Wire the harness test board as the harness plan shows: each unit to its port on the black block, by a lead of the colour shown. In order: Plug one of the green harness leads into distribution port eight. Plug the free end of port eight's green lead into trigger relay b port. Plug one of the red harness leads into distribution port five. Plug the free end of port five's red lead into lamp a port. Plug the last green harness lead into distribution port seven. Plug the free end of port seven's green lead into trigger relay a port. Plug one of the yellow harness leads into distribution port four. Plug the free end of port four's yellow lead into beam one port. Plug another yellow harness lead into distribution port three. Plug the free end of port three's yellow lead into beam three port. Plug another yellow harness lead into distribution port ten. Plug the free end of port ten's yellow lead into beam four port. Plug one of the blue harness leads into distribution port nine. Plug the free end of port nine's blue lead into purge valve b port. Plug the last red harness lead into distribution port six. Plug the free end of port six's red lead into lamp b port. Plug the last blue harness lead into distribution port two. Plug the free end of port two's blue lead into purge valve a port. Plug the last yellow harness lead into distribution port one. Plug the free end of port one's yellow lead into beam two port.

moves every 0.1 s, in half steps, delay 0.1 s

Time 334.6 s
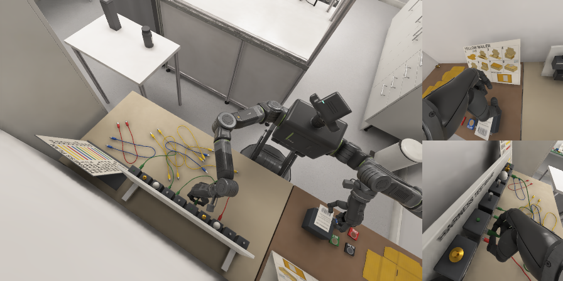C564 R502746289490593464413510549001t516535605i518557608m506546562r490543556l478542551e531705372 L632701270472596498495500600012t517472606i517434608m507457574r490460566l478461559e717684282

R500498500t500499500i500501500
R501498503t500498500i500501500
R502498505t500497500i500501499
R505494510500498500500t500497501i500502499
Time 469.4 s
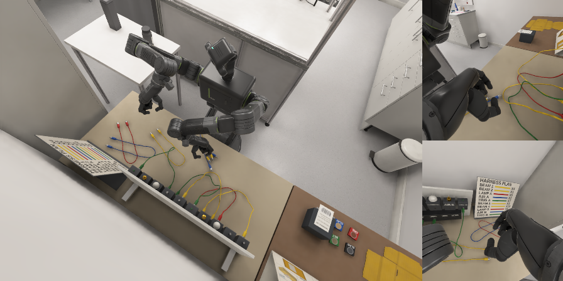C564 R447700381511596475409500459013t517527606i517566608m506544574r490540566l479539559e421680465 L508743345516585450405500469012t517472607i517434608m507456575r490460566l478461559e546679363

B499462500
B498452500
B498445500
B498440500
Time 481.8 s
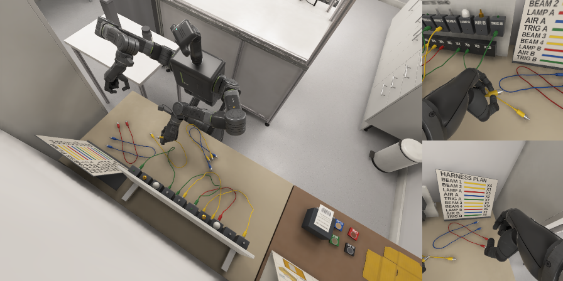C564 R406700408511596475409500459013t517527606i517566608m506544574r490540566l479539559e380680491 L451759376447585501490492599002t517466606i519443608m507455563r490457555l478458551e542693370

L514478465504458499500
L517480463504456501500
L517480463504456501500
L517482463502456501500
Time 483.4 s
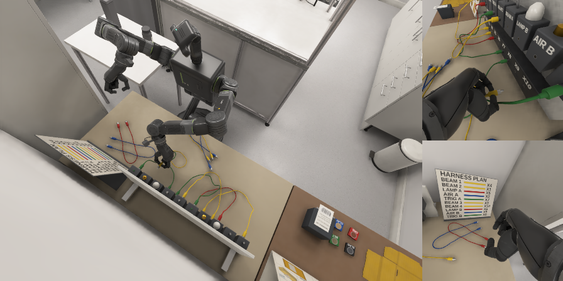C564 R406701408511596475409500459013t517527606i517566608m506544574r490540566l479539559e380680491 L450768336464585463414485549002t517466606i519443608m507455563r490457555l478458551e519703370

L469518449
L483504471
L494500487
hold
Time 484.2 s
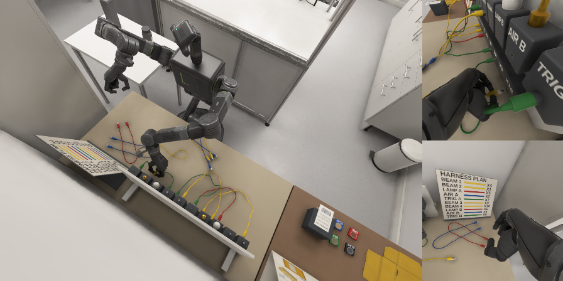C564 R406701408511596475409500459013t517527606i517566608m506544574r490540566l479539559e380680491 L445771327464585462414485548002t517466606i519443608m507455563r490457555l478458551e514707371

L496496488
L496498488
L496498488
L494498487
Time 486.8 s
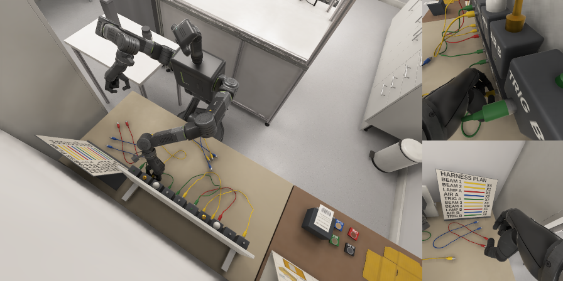C564 R407700408511596475409500459013t517527606i517566608m506544574r490540566l479539559e380680491 L442771322464585462413484547001t513464605i518442608m507455563r490457555l478458551e509710372

hold
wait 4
L489498483
hold
hold
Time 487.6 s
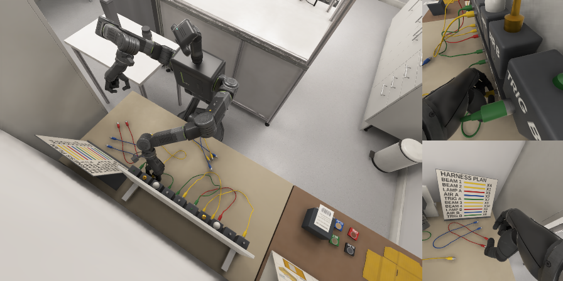C564 R407700408511596475409500459013t517527606i517566608m506544574r490540566l479539559e380680491 L441771322464585462413484547001t513464604i518442608m507455563r490457555l478458551e509710373

hold
L493498489t507482491
L496498492t506487494i503515491m500501502r500501502l500501501
L499498497t505496499i501505496m500502507r500502506l501501503
L502498501t504503501i499497499m499500508r500501506l501502507
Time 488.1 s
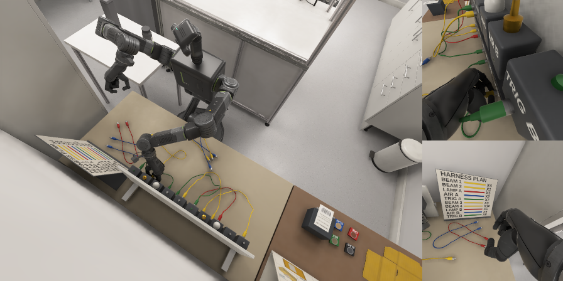C564 R406700408511596475409500459013t517527606i517566608m506544574r490540566l479539559e380680491 L441771322464585462413484547001t513464605i519442608m507456564r490457557l478459551e510710372

L503498503t504504502i499496500m499499507r500502508l501501505
L508498507t503504502m500500502r500501505
L511498510i500498500m500500503r500501503l500500502
L513498511500502500500i500500499m500500503r500500501
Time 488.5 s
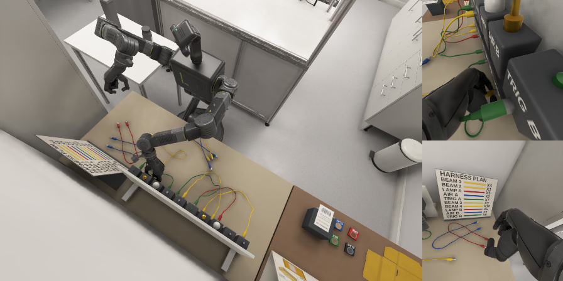C564 R406701408511596475409500459013t517527606i517566608m506544574r490540566l479539559e380680491 L441771323463585462414484548007t518468607i518438608m506456571r490460565l479460557e511709372

Lr500500501l500500502
Lt500499500i500501500m500500502
Lt499499499
hold
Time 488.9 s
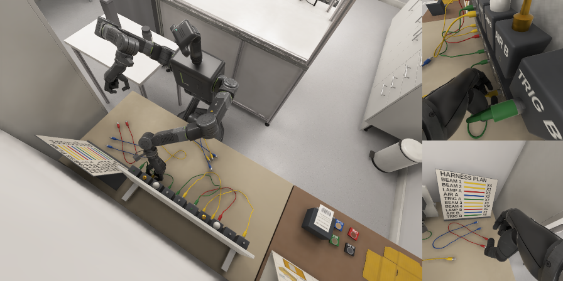C564 R406701408511596475409500459013t517527606i517566608m506544574r490540566l479539559e380680491 L443771324463585462414484549006t518468606i518438608m506456574r490460566l478460559e512708371

hold
Lt500495500i501505500
hold
Lt500501500i500505500
Lt500498498i500503498
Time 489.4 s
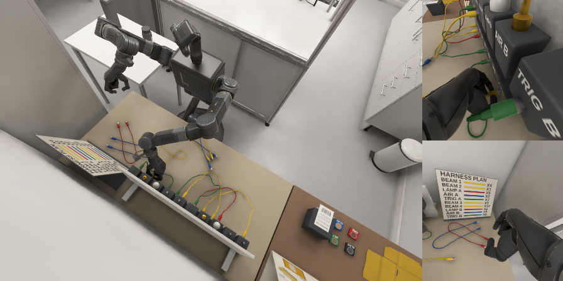C564 R406701408511596475409500459013t517527606i517566608m506544574r490540566l479539559e380680491 L443771324463585462414484549004t517468607i518442608m506456574r490460566l478460559e512708372

Lt501490495i502510494m500500497r500500498l501500499
Lt502482490i503516489r500500497l501500497
Lt503480489i504518489m500500497
Li503518488m500500497r500500497
Lt502480488m500500497r500500497l500500498
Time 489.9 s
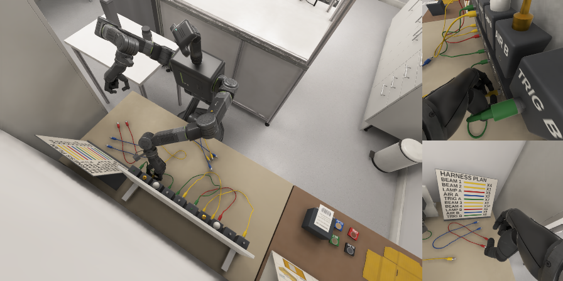C564 R406701408511596475409500459013t517527606i517566608m506544574r490540566l479539559e380680491 L443771324463585462414484549002t518466606i519443608m506456570r490460563l479460556e512708372

Li504519488m500500497l500500498
Li504519487m500500497r500500497l500499498
hold
Lt503479487m500500497r500499497l500499498
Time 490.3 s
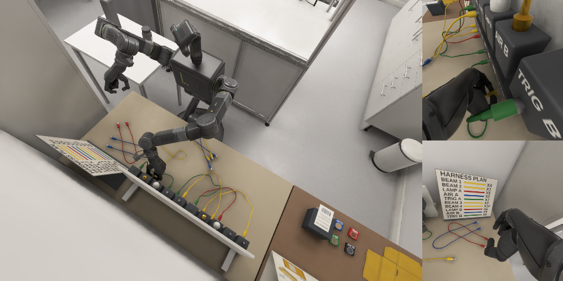C564 R406701408511596475409500459013t517527606i517566608m506544574r490540566l479539559e380680491 L443771324463585462414484549001t517466607i518443608m506456567r490460560l479460554e512708372

hold
L501498496m500500497r500499498l500499498
L498500493
L497500490
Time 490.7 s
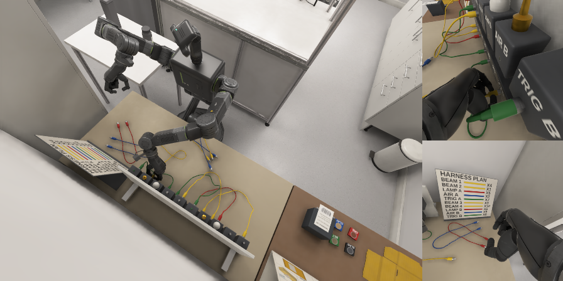C564 R406700408511596475409500459013t517527606i517566608m506544574r490540566l479539559e380680491 L443771324463585462414484549001t517466606i518443608m506456563r490459557l478458552e512709372

L495500490m500499499r499499499l500500499
L496500488
L496498486
Lt504480488r500499499
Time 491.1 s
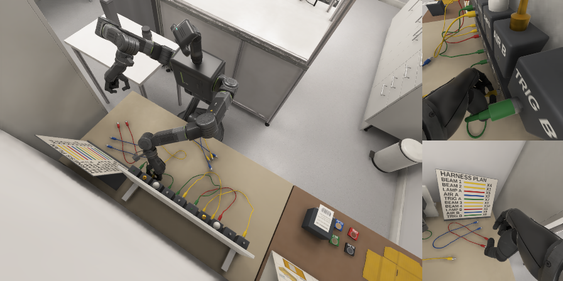C564 R406700408511596475409500459013t517527606i517566608m506544574r490540566l479539559e380680491 L442771323463585463414484549001t516465606i518443608m506455563r490458556l478458551e511709372

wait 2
L496498488
L496498486
L494498485
hold
L494498485
hold
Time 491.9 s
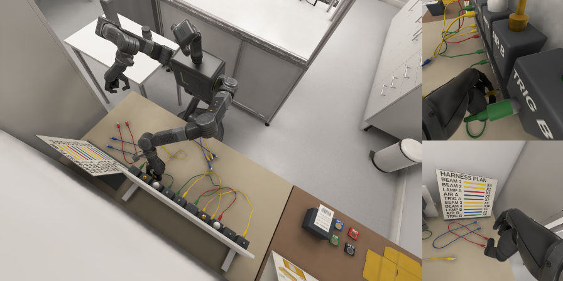C564 R406700408511596475409500459013t517527606i517566608m506544574r490540566l479539559e380680491 L442771323464585463414484548001t515465605i518442608m506455562r490457556l478458551e511709372

L494498485
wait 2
L497498490t505483490i504518488m500500501r500500501l500500501
L500498494t504492496i502508494m500501505r500500503l500500503
L503498499t503503500i500496498m500501506r500502508l501502507
L503498503t503507502i499492500m500502508r500501506l501502504
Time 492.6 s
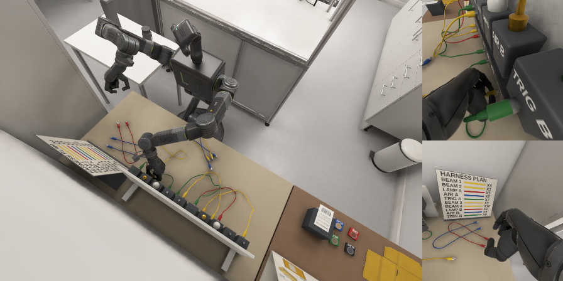C564 R406701408511596475409500459013t517527606i517566608m506544574r490540566l479539559e380680491 L442771323463585462414484549002t516465605i519441607m506456567r490458559l478459554e511709372

Lt502508503i498491501m500501507r500501503l500501502
L506494506t501507502i499494501m500500505r500500502l500500502
L513476517t501505500i500498500r500500502e510478501
L521458532t500501500
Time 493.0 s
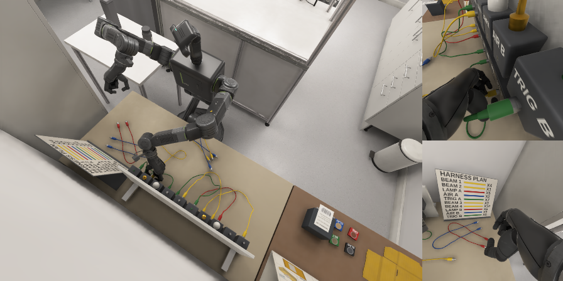C564 R406701408511596475409500459013t517527606i517566608m506544574r490540566l479539559e380680491 L443770324463585462414484549015t518474607i517433608m506457574r490459564l478460558e512708372

L532440553t500499499i500501500m500500501r500500502l501500501
L544436570t499498500
L551432579t500498499r500501501l500500501
L554434584l500501501
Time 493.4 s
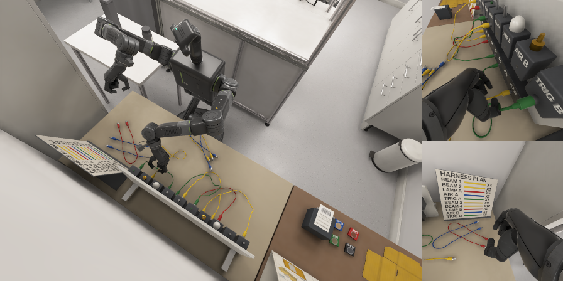C564 R406701408511596475409500459013t517527606i517566608m506544574r490540566l479539559e380680491 L450759336463585462414484549013t517473607i517434608m506457574r490459566l479460559e521698372

L555436587
L555436587
L550440576e536448519
L541450565e529440527
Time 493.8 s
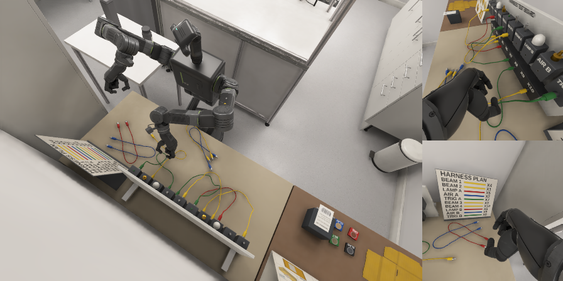C564 R406701408511596475409500459013t517527606i517566608m506544574r490540566l479539559e380680491 L460747352463585462414484549012t518472606i517434608m506457574r490460566l479461560e530688374

L526470541e516456522
Le504478512
L503496503
hold
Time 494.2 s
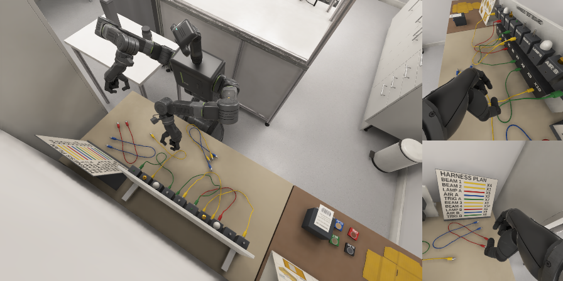C564 R406701408511596475409500459013t517527606i517566608m506544574r490540566l479539559e380680491 L463743357463585462414484549012t518472606i517434608m506457574r490460566l479461560e532682377

hold
hold
hold
hold
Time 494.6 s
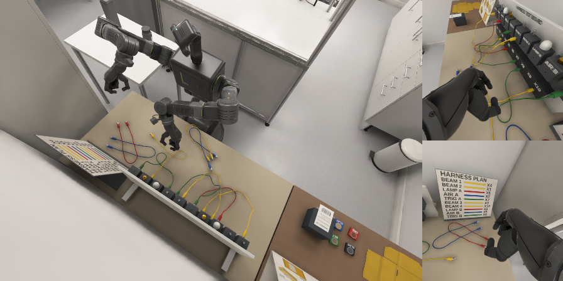C564 R406701408511596475409500459013t517527606i517566608m506544574r490540566l479539559e380680491 L463743357463585462414484549012t518472606i517434608m506457574r490460566l479461560e532682377

hold
Lt495504506
Lt492502509
Lt491508508
Lt493516507
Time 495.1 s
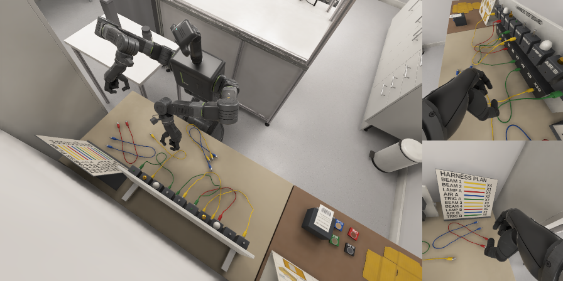C564 R406701408511596475409500459013t517527606i517566608m506544574r490540566l479539559e380680491 L462743357463585462414484549016t510476614i517434608m506457574r490460566l479461560e532682377

Lt494519505
Lt496518504
Lt496517502
Lt497517500
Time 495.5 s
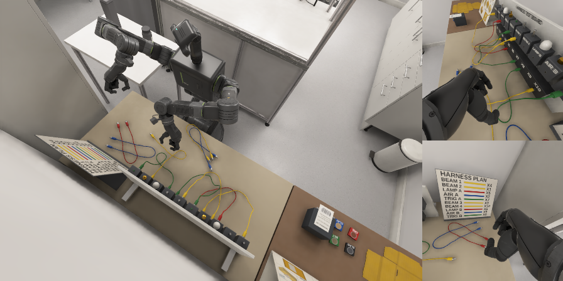C564 R406701408511596475409500459013t517527606i517566608m506544574r490540566l479539559e380680491 L462743357463585462414484549038t504499620i517434608m506457574r490460566l479461560e532682377

Lt497517498
Lt497516497
Lt498512497
Lt499509497
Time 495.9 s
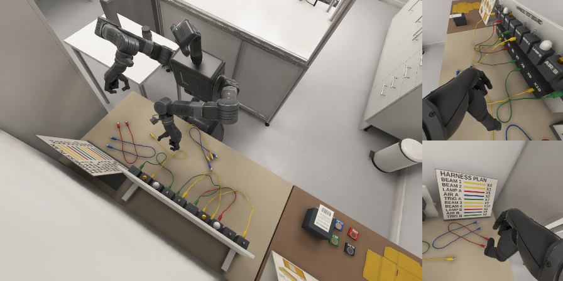C564 R406701408511596475409500459013t517527606i517566608m506544574r490540566l479539559e380680491 L463743357463585462414484549060t500520617i517434608m506457574r490460566l479461560e532682377

Lt499507497
Lt509485505i497479514
Lt512478508i496473517
Lt511486507i499471513
Lt506499502i501481502
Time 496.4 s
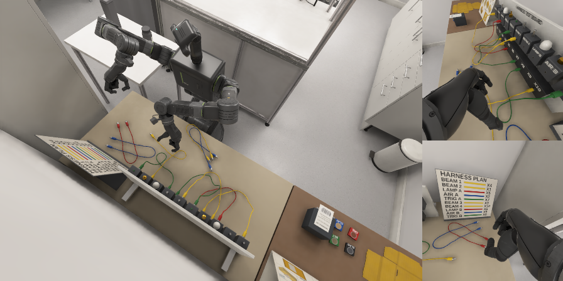C564 R406701408511596475409500459013t517527606i517566608m506544574r490540566l479539559e380680491 L462743357463585462414484549059t509507623i514410624m506457574r490460566l479461560e532682377

Lt504506500i501490499
Lt503505499i501495499
hold
hold
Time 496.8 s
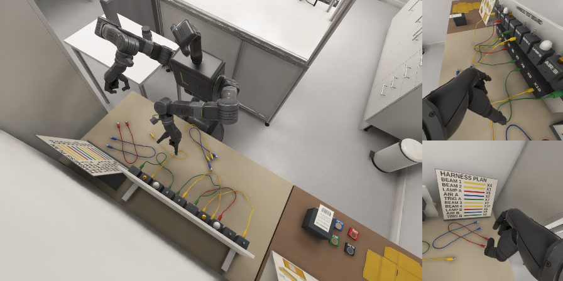C564 R406701408511596475409500459013t517527606i517566608m506544574r490540566l479539559e380680491 L463743357463585462414484549070t515511623i515396624m506457574r490460566l479461560e532682377

Lt500501500
hold
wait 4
L498500506500510500500t500497501i499506501
L494504511498520499500t500491502i500513502
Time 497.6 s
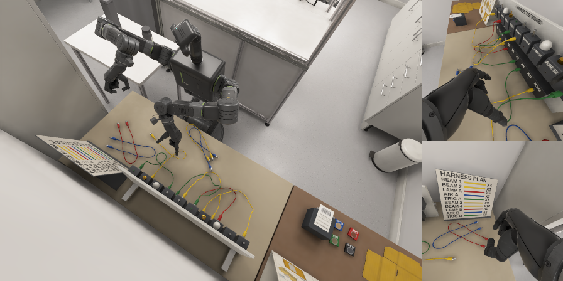C564 R406701408511596475409500459013t517527606i517566608m506544574r490540566l479539559e380680491 L462743357463585463415484550070t515512623i515396624m506457574r490460566l479461560e532682377

L490510516496532501500t500487501i500516497
L489514520496538501500t500488500i500513493
L487514519496544501500t500491497i500512486
L487514521496546501500t500491492i501511486
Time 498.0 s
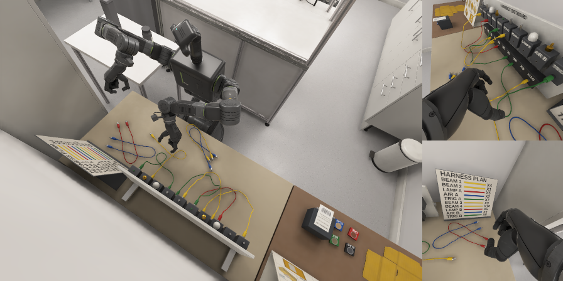C564 R406701408511596475409500459013t517527606i517566608m506544574r490540566l479539559e380680491 L459746360455584470429486569045t515497624i515417617m506457574r490460566l479461560e536684375

L485514520496546501500t500488484i501510490
L485514520496544501500t500490485i501510496
L485514518496544501500t501490490i501506499
L485514518496544499500t501490496i501505500
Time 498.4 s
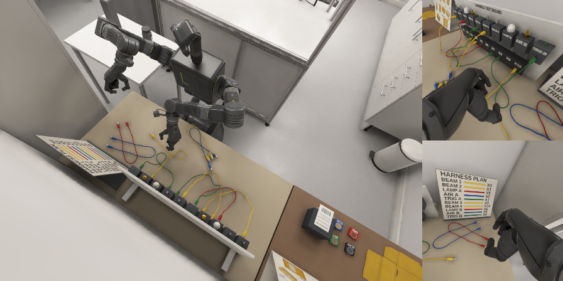C564 R406701408511596475409500459013t517527606i517566608m506544574r490540566l479539559e380680491 L456749364448584482452488587025t516483608i517429608m506457574r490460566l479461560e541686374

L485514520498544499500t501490499i500505500e526514492
L485514520497544501500t500500499i500502499e525510496
L485514520496544501500t500496498i501508497m500500497r500500498l500499498e528514493
L483512519496544501500t500501500i500501500m500499500r500499500l501500500e527520490
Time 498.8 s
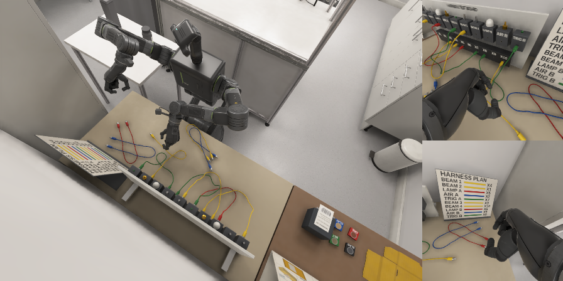C564 R406701408511596475409500459013t517527606i517566608m506544574r490540566l479539559e380680491 L452752368445584496479490597016t517477606i518434607m506457574r490460566l478461559e545688372

L483514519496544501500t501497500r500500501l500500501e525522489
L483514518496544501500i500500501m500500501r500500501l500500501
L483516519496544501500t500492498i501508497m500500498r500500498l500499499
L483516519497544501500t500499500i500499500m500501500r500500499l501500500
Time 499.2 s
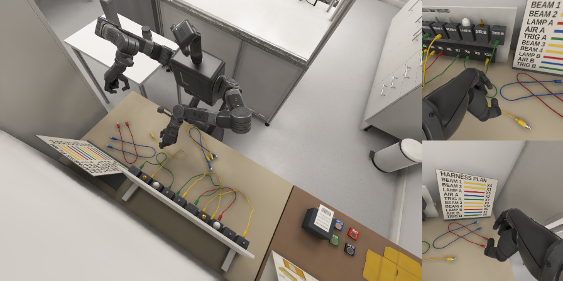C564 R406701408511596475409500459013t517527606i517566608m506544574r490540566l479539559e380680491 L449755372446584510507493600011t517473606i518437607m507456573r490460566l478461559e549692371

L480516521497544501500t500500501m500500501r500500501
L481516519495544502500t500502501i499495502r500500501
L480518521495544502500e508514494
L480520521496544501500
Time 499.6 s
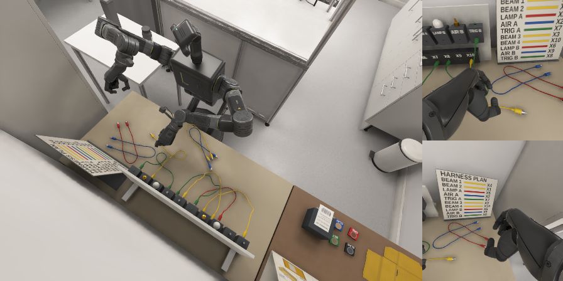C564 R406701408511596475409500459013t517527606i517566608m506544574r490540566l479539559e380680491 L445759376451584523536496593012t517472606i517434608m507456574r490460566l479461560e552697369

L480522523496544501500
L479524524496544501500
L479528524497542501500
L477530524497540501500
